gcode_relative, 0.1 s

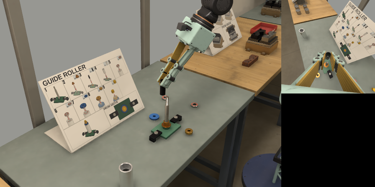R 692 -407 247, 48 -29 -83, -52 -85 0, 21. Camera 1548 198 816, -65 -56 -52, -64 77 -1

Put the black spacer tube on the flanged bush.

G91 G1 X-5.5 Y2.7 Z-1.1 A0.0 B0.0 C0.0 S0.1
